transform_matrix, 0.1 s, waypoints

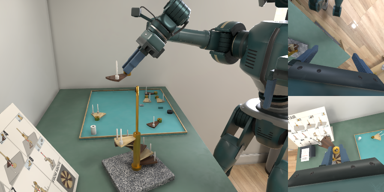R 582 -209 344, 58 -32 -75, -48 -88 0, 22. L 379 174 292, 0 0 -100, 0 100 0, 110. Base. Camera 936 307 504, -59 -72 -37, -78 62 2
right matrix: 0.657 -0.476 0.585 0.582 -0.353 -0.880 -0.319 -0.209 0.666 0.003 -0.746 0.344; gripper: 0.022
left matrix: -1.000 -0.001 0.002 0.379 -0.001 1.000 0.001 0.174 -0.002 0.001 -1.000 0.292; gripper: 0.110
base: 0.000 0.000 0.000

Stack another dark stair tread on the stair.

right matrix: 0.668 -0.430 0.607 0.600 -0.318 -0.903 -0.289 -0.164 0.673 0.000 -0.740 0.342; gripper: 0.000
left matrix: -1.000 -0.001 0.001 0.379 -0.001 1.000 0.000 0.174 -0.001 0.000 -1.000 0.292
base: 0.001 0.000 0.000
